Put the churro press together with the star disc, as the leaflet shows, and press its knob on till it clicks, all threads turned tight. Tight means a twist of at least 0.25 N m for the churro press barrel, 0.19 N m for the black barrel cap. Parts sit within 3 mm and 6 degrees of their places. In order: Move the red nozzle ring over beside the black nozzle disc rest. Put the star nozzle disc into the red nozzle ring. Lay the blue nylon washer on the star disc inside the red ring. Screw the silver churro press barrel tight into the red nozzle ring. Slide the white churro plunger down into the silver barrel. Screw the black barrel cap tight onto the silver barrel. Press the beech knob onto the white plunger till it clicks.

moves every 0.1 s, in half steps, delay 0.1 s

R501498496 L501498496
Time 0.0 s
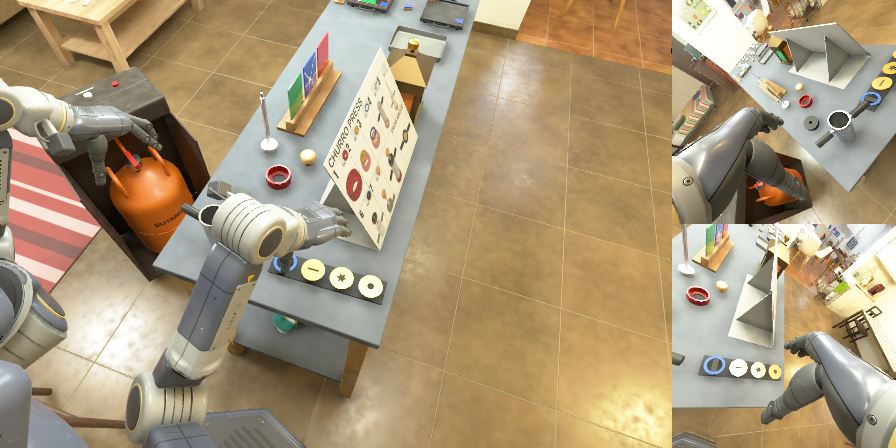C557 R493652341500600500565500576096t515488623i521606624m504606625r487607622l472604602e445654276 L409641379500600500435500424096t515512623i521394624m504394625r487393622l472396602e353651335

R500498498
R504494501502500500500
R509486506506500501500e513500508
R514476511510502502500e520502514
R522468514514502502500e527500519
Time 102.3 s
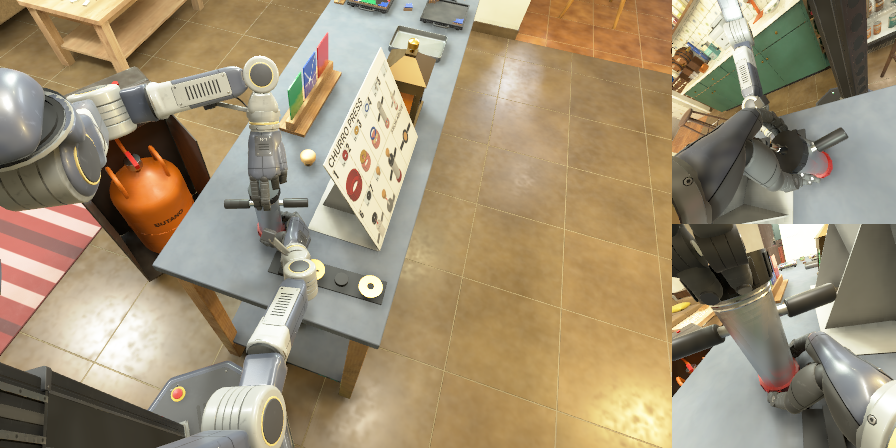C557 R468711386435563543553496585059t515512624i523587628m505585625r490543556l478542551e473652270 L466672387499600500483500599073t515498624i524410625m506411625r490458558l478460553e394631395

L500498498500392500500l501502503
L500498498500392500500r500500502l501501503
L500498500502390500500r500500502e453550407
L500498498502388500500r500500502
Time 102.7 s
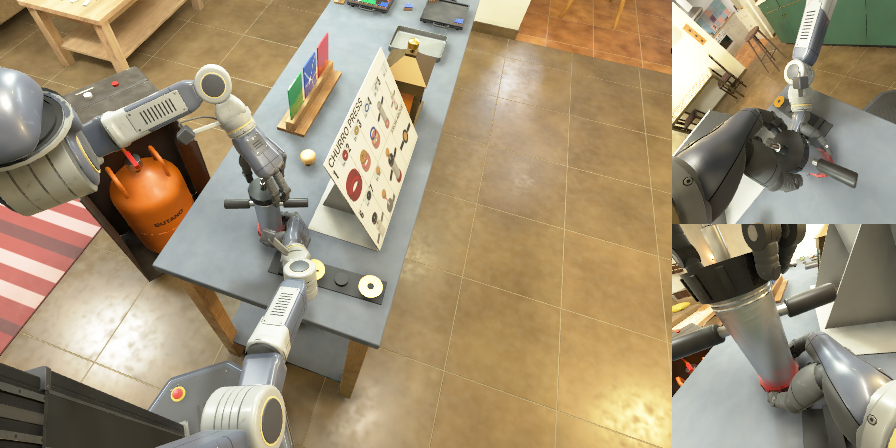C557 R468711386435563543553496585059t515512624i523587628m505585625r490543556l478542551e473652270 L467672387499600500411500546073t515497624i524409625m506410625r490459563l479462558e376644374

L498498498500388498500r500500502l500500501
L498498500500390498500e514556407
L498498500500392500500
L498498500500392502500r500500501
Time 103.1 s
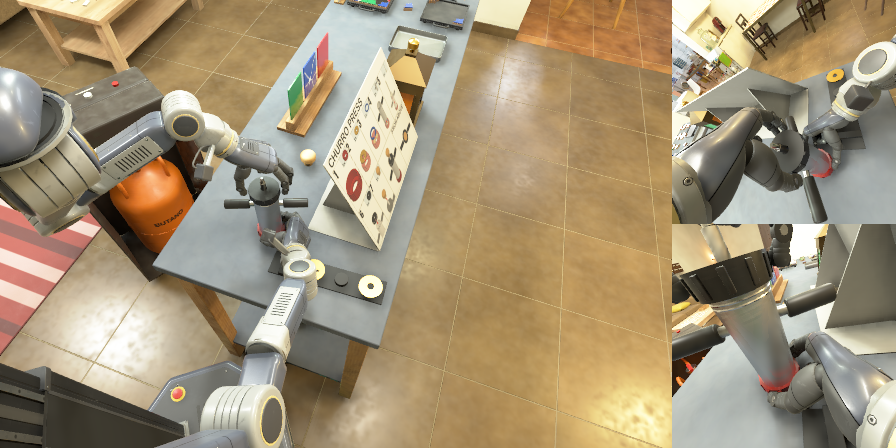C557 R468711386435563543553496585059t515512624i523587628m505585625r490543556l478542551e473652270 L467671387501600500403501475073t515497624i524409625m506410625r490459565l479462559e376653357

L496498501502394502500
L496500501502394502500
L496500499500400500500
L495504495500408502500
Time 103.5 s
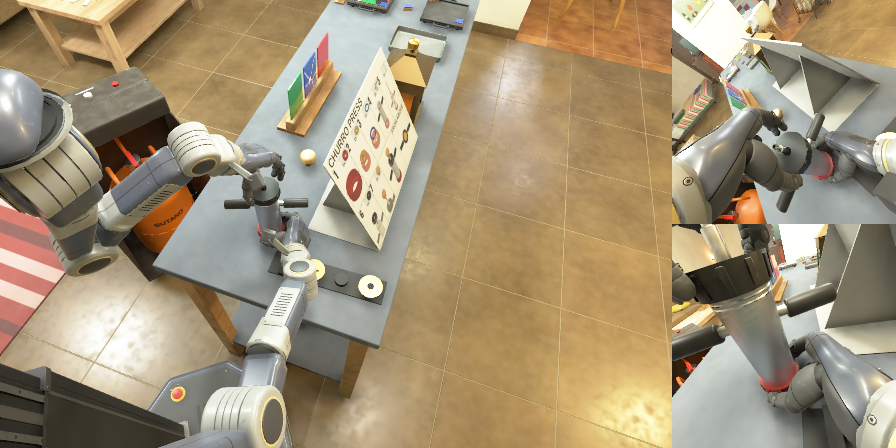C557 R468711386435563543553496585059t515512624i523587628m505585625r490543556l478542551e473652270 L467671388502600501460501408073t514498624i524409625m506410625r490460566l479462559e398666340

L495506493499412504500t501499500
L495504493499410504500
L495504493499406504500
Rt500536491i500490500m501472492 L497504493499404504500e636454430
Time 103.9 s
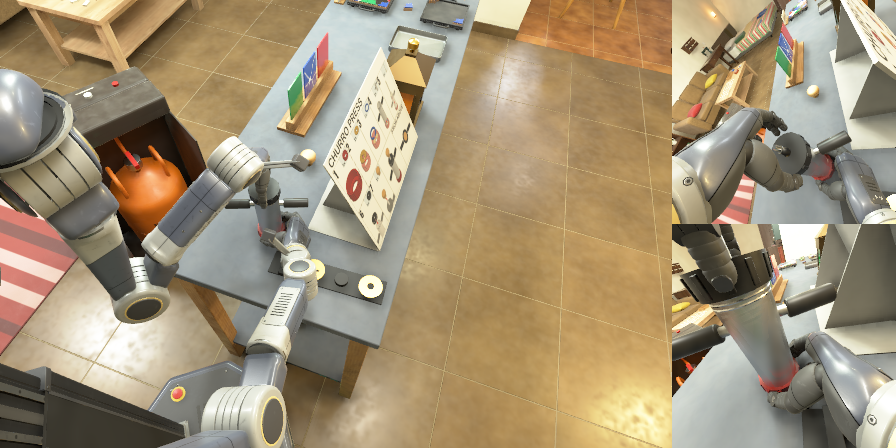C557 R468711386435563543553496585059t515512624i523587628m505586625r490543556l478542551e473652270 L466671388502600501519501402073t515498624i524409625m506410625r490460566l479462559e421666322

L497502495500408502500e639432435
L499500496500426502500e621424444
L499502494500448502500e589434465
L497500495500472502500
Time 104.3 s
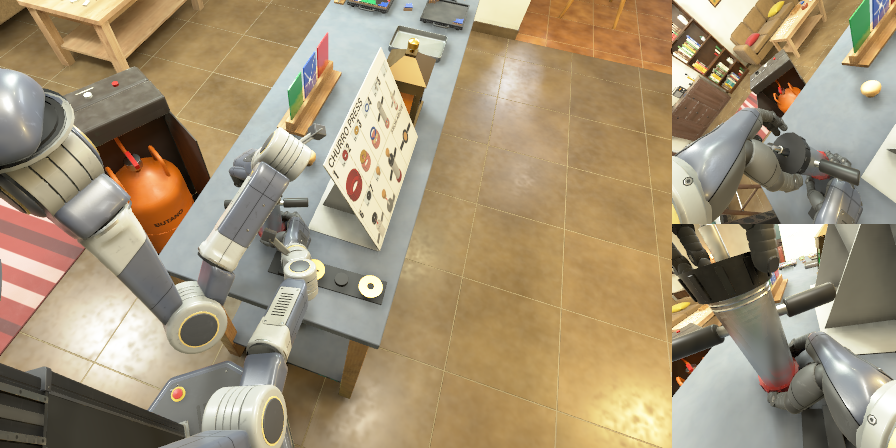C557 R468711386435563543553497585059t515512624i524587628m507586625r490543556l478542551e473652271 L466671388500600501575501434073t515497624i524409625m506410625r490460566l479462559e449653308

L497500495500490500500
hold
hold
hold
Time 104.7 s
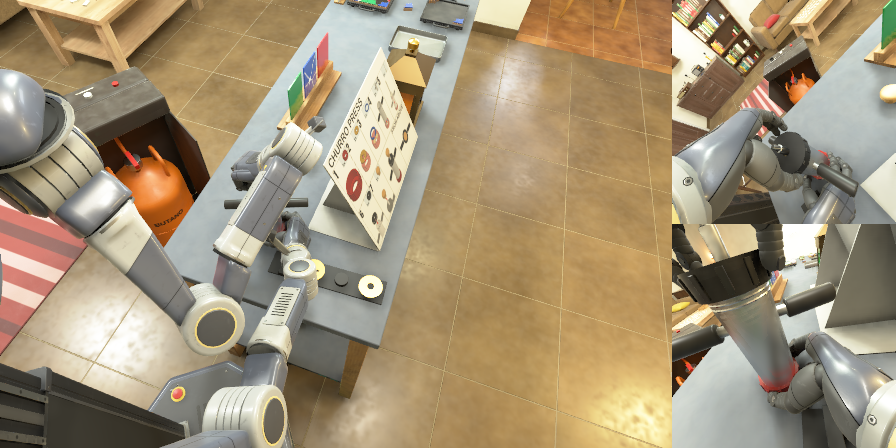C557 R468711386435563543553497585059t515512624i524587628m507586625r490543556l478542551e473652270 L466671388500600501583501444073t515497624i524409625m506410625r490460566l479462559e455649306

hold
hold
L496500497
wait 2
Lt500495500i500503500m500503500e507490493
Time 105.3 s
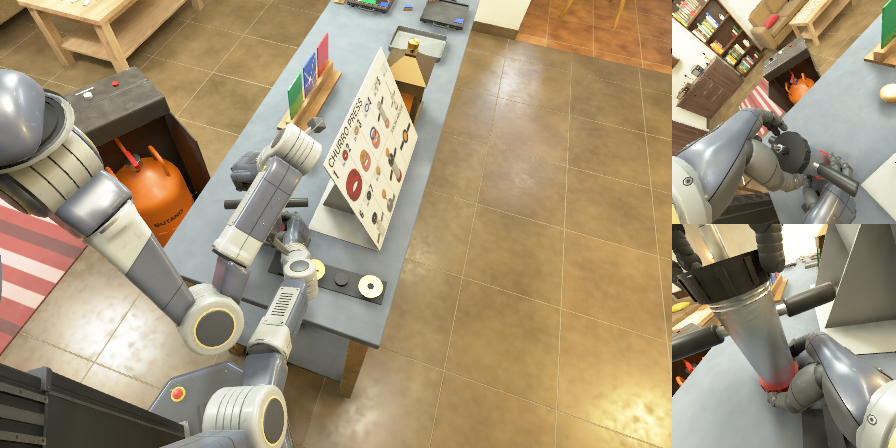C557 R468711386435563543553497585059t515512624i524587628m507586625r490543556l478542551e473652270 L466671387500600501583501444073t515497624i524409625m506410625r490460566l479462559e455649306

L498498498500502500500t500493500i500505500m500505500e510484488
L499498496500504500500t500498500i500505500e508486487
Rt501537491i499491500m499472492 Li500505500m500505500e506490491
L498498500500502500500i500505500m500505500
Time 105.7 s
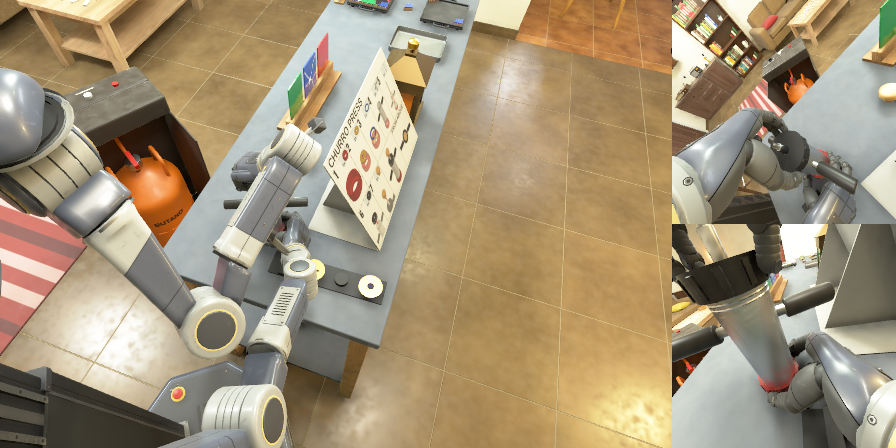C557 R468711386435563543553497585059t515512624i524587628m507586625r490543556l478542551e473652271 L466671387500600501582501443065t516494624i524414625m506414625r490460566l479462559e456646304

L498500500500504500500i500505500m500505500
L498500498500504500500i500505500m501505500
L498498498500506500500i500501500m501501500
L498498498500522500500t499489501i500503500m500502500r500500499l500499500
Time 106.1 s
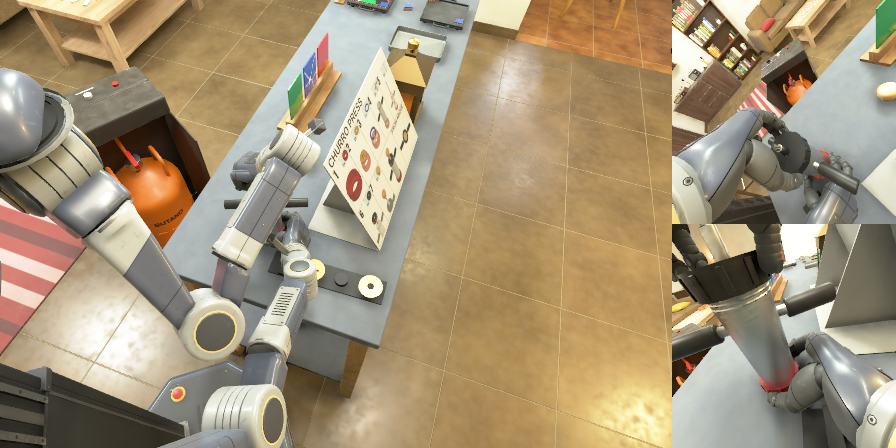C557 R468711386435563543553497585059t515512624i524587628m507586625r490543556l478542551e473652271 L466671387500600501581501441063t516497624i524419625m506419625r490460566l479462559e455647303

L500500498500540500500t500480500i499507500m500506499r500500497l500499498
L498500498500562500500t500474498i499511499m500510498l501500497e439532487
L498500498500582500500t500476498r500500497l501499497
L498502500500596500500i499512499m500511498r500500497l501499498
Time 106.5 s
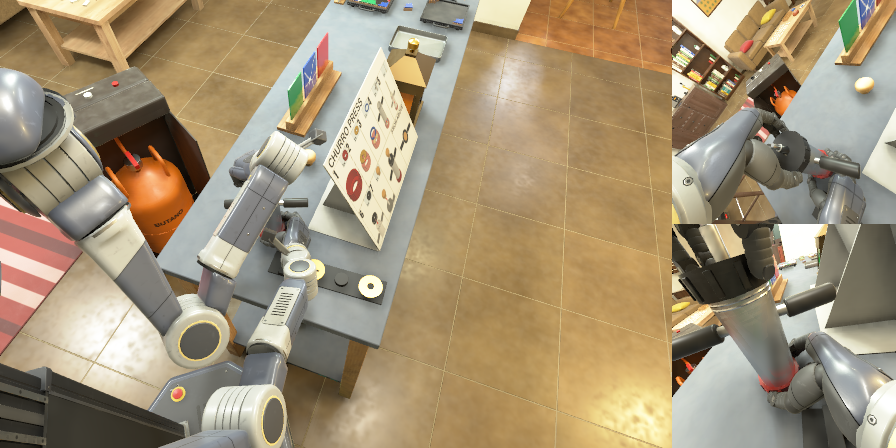C557 R468711386435563543553497585059t515512624i524587628m506586625r490543556l478542551e473652271 L466671387500600501554501416060t516493625i524418626m506418625r490460563l479461557e442654301

L498502500500602500500r500500497l501500498
L498502500500606500500r500500497l500500498e405538534
L500502498498606502500
L500502498500606502500r500499497l500500498
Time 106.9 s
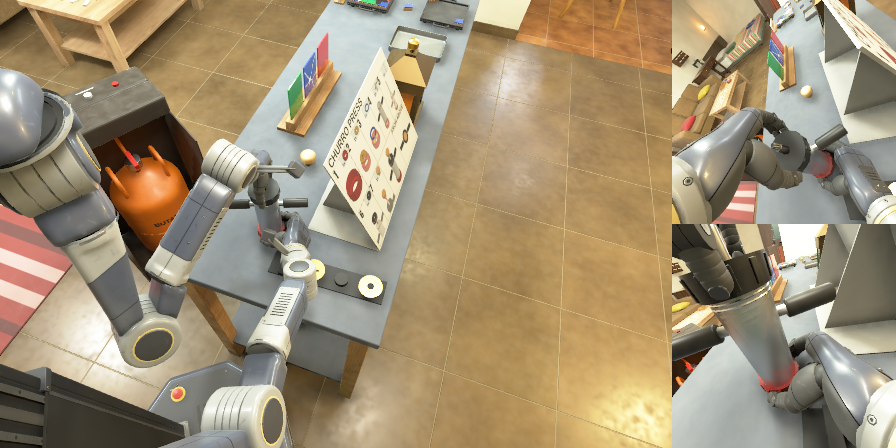C557 R468711386435563543553496585059t515512624i524587628m506586625r490543556l478542551e473652271 L466671388500600501479501402060t516493625i524418626m506419625r490460560l479460554e422663308

L500502498500608500500
Rt502537491i499491500 L501502496500610500500r500499498l500499498
L498502498498610500500
L498502498498608500500r499499498e423510639
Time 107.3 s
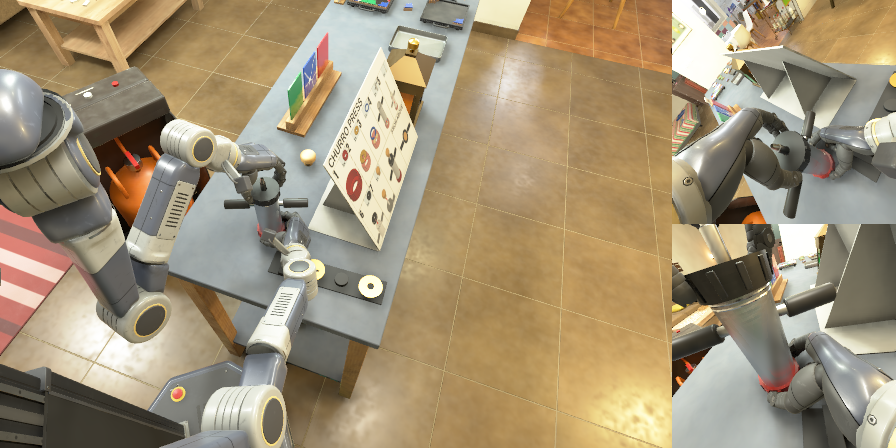C557 R468711386435563543553497585059t515512624i523587628m506586625r490543556l478542551e473652271 L467671388500600501420501440060t516493625i524418626m506419625r491459558l479460552e417666319

L497502495498608500500
L497502493498608500500r499499499l500499499
L497502493498606502500e428450648
L497502495498606502500e432424657
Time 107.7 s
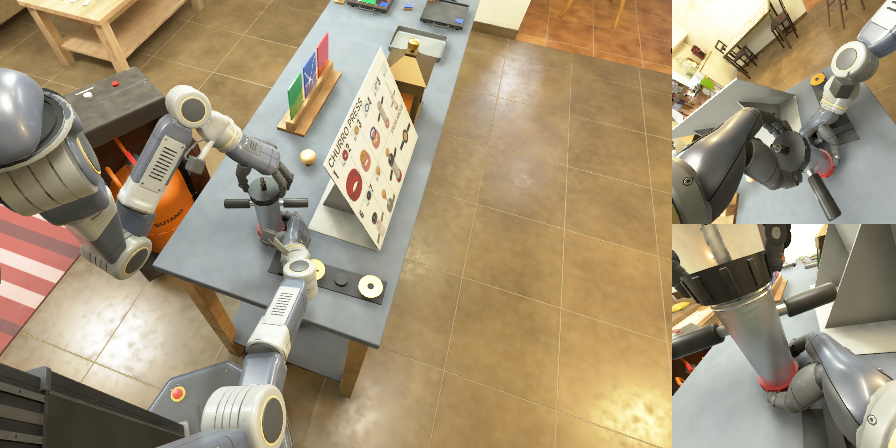C557 R468711386435563543553496585059t516512624i523587628m506585625r490543556l478542551e473652270 L467672387500600501404500527060t516493625i524418626m506419625r490458556l478459551e396662358

L495502495498606502500e447398657
L493502495498606502500e486398638
L495502495498606502500e523404616
L497502495498602502500
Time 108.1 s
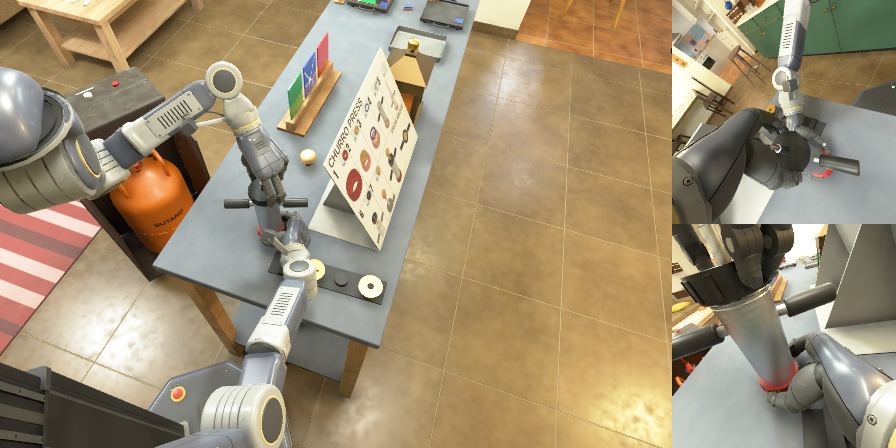C557 R468711386435563543553496585059t516512624i523587628m506585625r490543556l478542551e473652270 L467672387500600500454500589060t515493625i524418626m506419625r490458556l478458551e393640388

L494502497500594502500
L494502497500574500500
L496502497500552500500
L496502497500528500500
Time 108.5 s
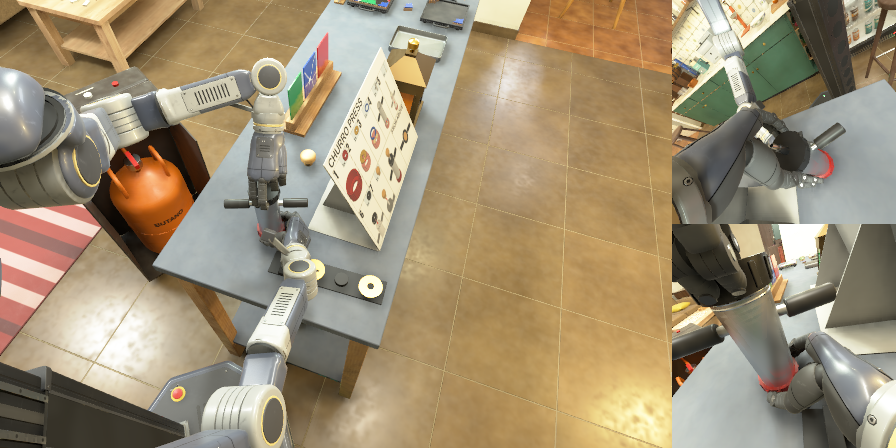C557 R468711386435563543553496585059t516512624i523587628m506585625r490543556l478542551e473652270 L467672387499600500515500599060t515493625i524418626m506419625r490458556l478458551e403631397

hold
hold
Lt501481499i499510499m500509499
L496502497502496500500t500493500i500504500m500503500
Lt500501500i500499500m500499500
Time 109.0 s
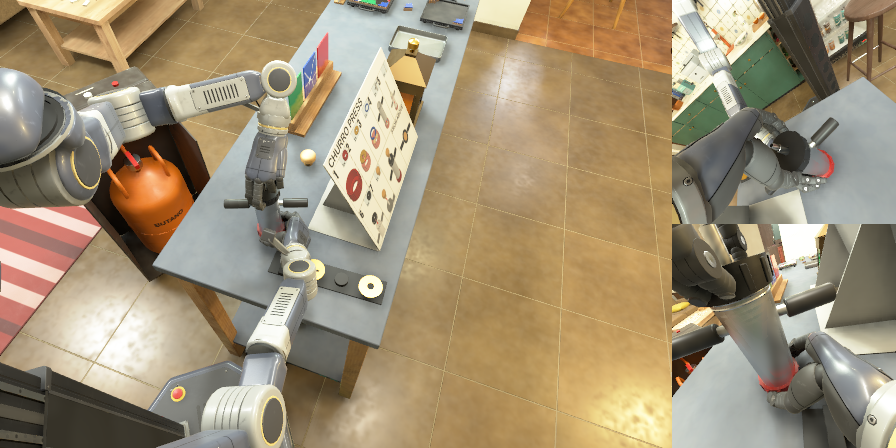C557 R468711386435563543553496585059t516512624i523587628m506585625r490543556l478542551e473652270 L467672387499600500523500597060t515493625i524418626m506419625r490458556l478458551e404631398

L498502498500492500500t500502500i500498500m500498500
L498502498500476500500t500503500i500496500m500497500
L498500498500458500500t501503500i500496500m500496500
L498498498500436500500t501504500i500493500m500493500r500502503l500501501
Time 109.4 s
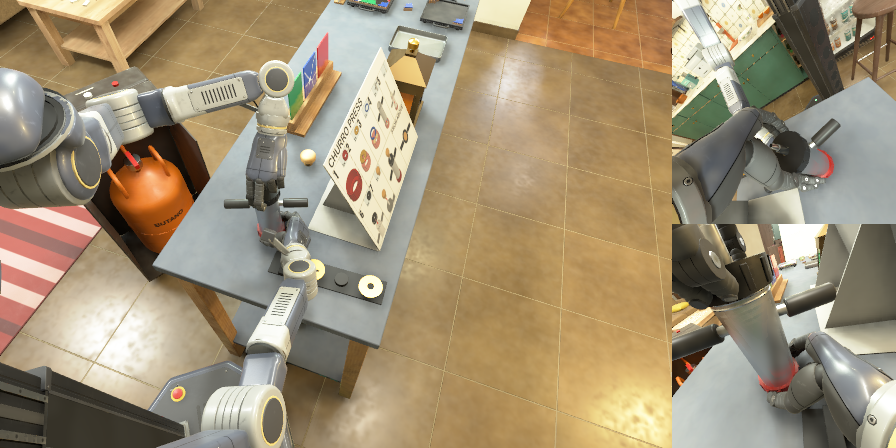C557 R468711386435563543553496585059t516512624i523587628m506585625r490543556l478542551e473652270 L467672387499600500510500599066t515497625i524415626m506416625r490458556l478458551e400633396

L498498498502416500500t500501500i500495500r500502506l501502505
L498498498502404500500t500499500r500502506l500502504
L500498498500396498500r500500503l501502504
L500498498500394498500r500500502l501501504e446556412
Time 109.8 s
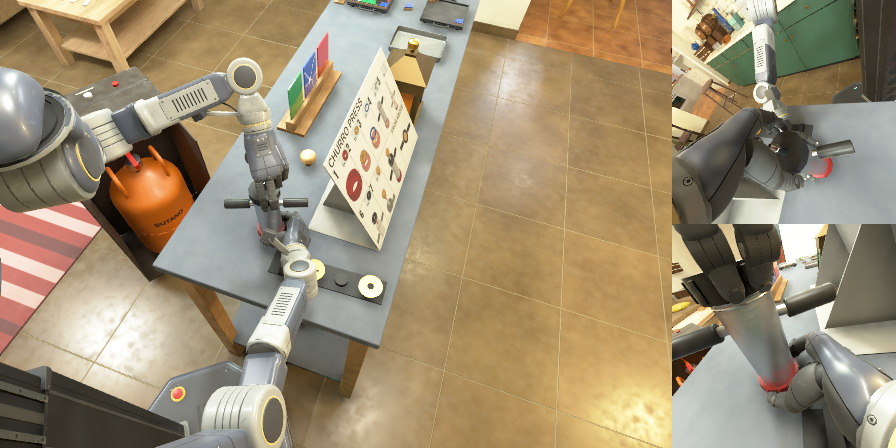C557 R468711386435563543553496585059t516512624i523587628m506585625r490543556l478542551e473652270 L467672387499600500457499590074t515499625i524410626m506410625r490460561l478460555e390639388

L500498498500394500500r500500502l501500504
L498498498500394500500
L498500498500392500500r500500502e495556388
L498498498502392500500r500500502
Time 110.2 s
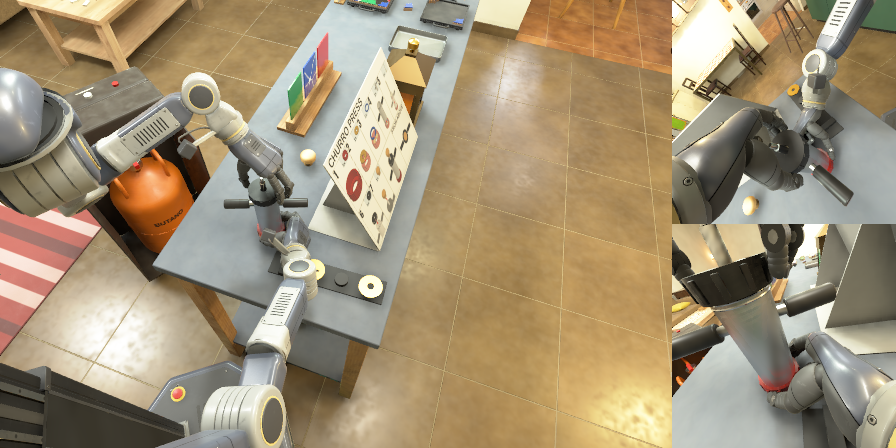C557 R468711386435563543553496585059t516512624i523587628m506585625r490543556l478542551e473652270 L467672387500600500402500521073t515497625i524410626m506409625r490460564l479461559e381655360

L498498500502392500500
L498498500500392500500
L498498502500392500500
L496498501502392500500e546520467
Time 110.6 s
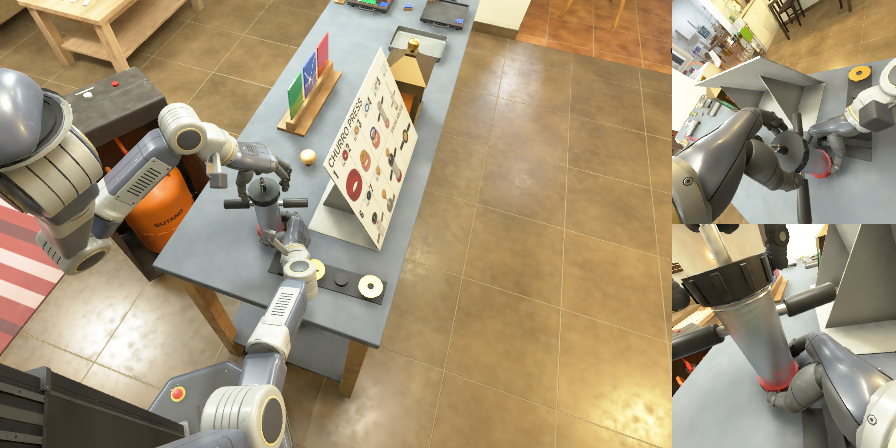C557 R468711386435563543553496585059t516512624i523587628m506585625r490543556l478542551e473652271 L467672387501600499412500452073t515497625i524410626m506409625r490460566l479461559e386662343

L494500499502392502500
L494500499502392502500
L496502497500392502500
L497502495500392502500
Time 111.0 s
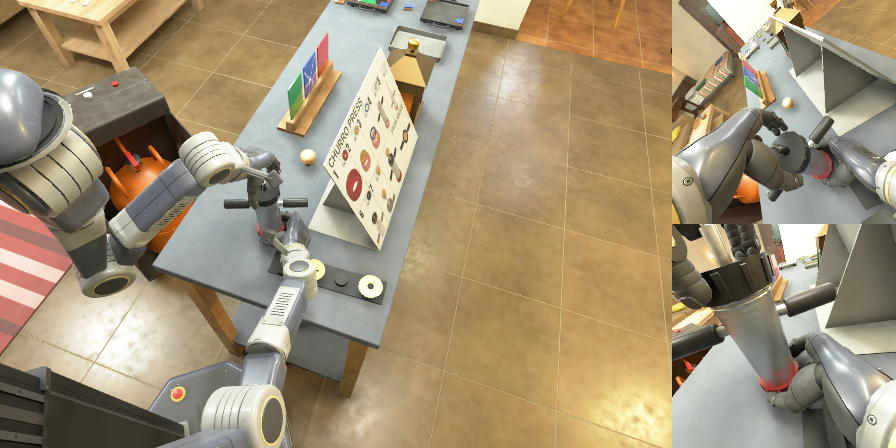C557 R468711386435563543553496585059t516512624i523587628m506585625r490543556l478542551e473652270 L467672388502600501475501403073t515497625i524410626m506409625r490460566l479461559e402667335

L495502493500392502500e643484425
L495502493500398502500e643466425
L495504493497408504500e639448426
L495504493497428504500e614442440
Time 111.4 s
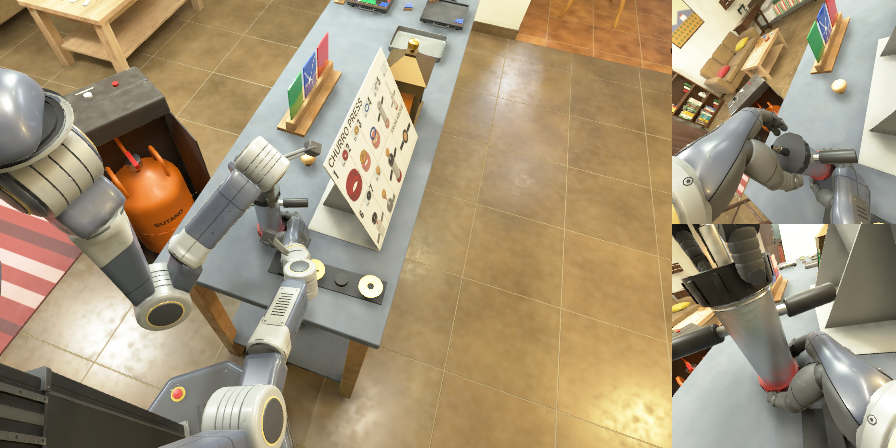C557 R468711386435563543553496585059t516512624i523587628m506585625r490543556l478542551e473652270 L466671388502600502560501420073t515497625i524410626m506409625r490460566l479461559e439661316

L497502493500450502500e580448459
L497500495500474502500
hold
hold
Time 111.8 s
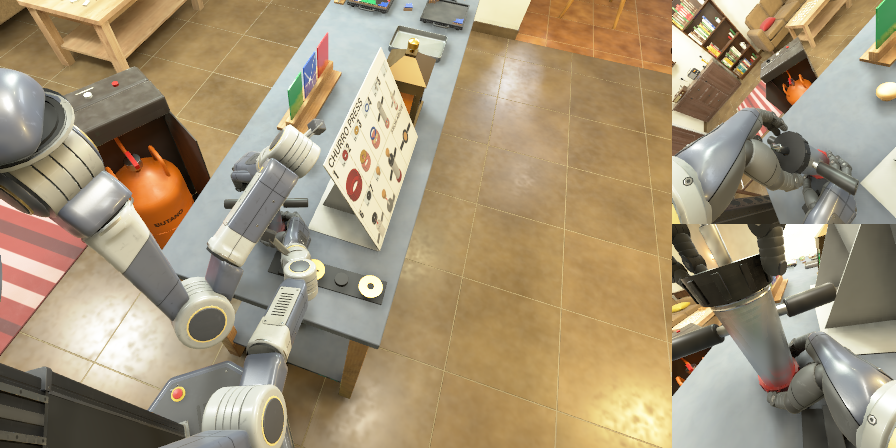C557 R468711386435563543553496585059t516512624i523587628m506585625r490543556l478542551e473652271 L466672387500600501582501443073t515497625i524410626m506409625r490460566l479461559e450654311

hold
L501500496500502500500t500496500i500503500m500504500e503494492
L501500496500504500500i500504500m500505500e506492487
Lt500496500m500505500e508492487
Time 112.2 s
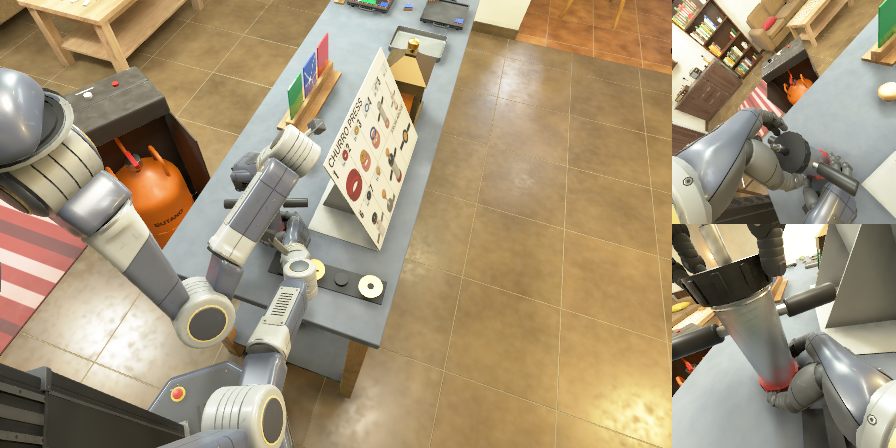C557 R468711386435563543553496585059t516512624i523587628m506585625r490543556l478542551e473652271 L466672387500600501581501442070t515496625i524411626m506411625r490460566l479461559e450653309

L496498497500502500500t500501500i500504500m500505500e508492489
L496498497500502500500i500504500m500505500e506490489
L498498498500504500500i500504500m500505500e506490489
Li500504500m500505500e506490487
